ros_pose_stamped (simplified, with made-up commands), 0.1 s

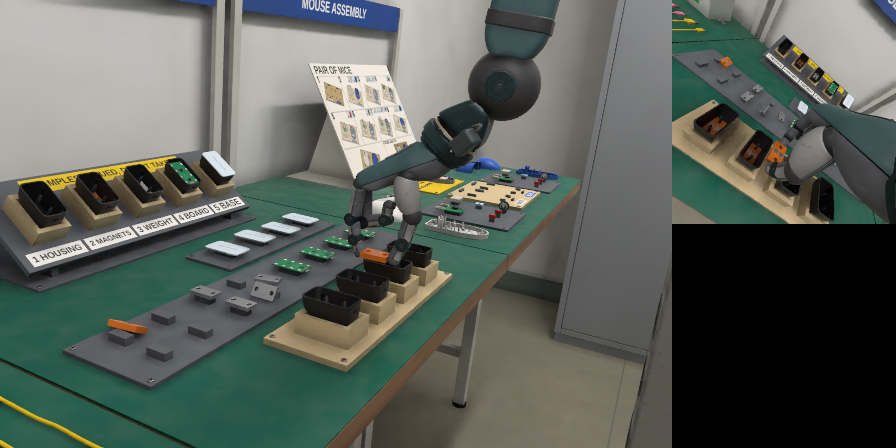R 133 -447 78, 9 0 -100, 0 -100 0, 17, tips 15 24 124, 15 69 126, 7 44 65. Base. Camera 792 -167 310, -86 -44 -28, -48 88 8
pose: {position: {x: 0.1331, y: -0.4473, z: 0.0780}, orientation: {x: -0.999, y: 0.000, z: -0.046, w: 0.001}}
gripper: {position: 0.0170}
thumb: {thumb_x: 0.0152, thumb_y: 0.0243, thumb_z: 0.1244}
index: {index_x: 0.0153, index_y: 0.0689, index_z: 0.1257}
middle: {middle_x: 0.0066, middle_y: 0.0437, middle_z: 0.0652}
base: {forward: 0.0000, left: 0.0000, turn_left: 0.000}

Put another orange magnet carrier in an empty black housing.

pose: {position: {x: 0.1344, y: -0.4473, z: 0.0778}, orientation: {x: -0.999, y: 0.000, z: -0.045, w: 0.000}}
gripper: {position: 0.0025}
thumb: {thumb_x: 0.0153, thumb_y: 0.0325, thumb_z: 0.1224}
index: {index_x: 0.0160, index_y: 0.0608, index_z: 0.1235}
middle: {middle_x: 0.0066, middle_y: 0.0437, middle_z: 0.0651}
base: {forward: -0.0347, left: 0.0000, turn_left: 0.000}
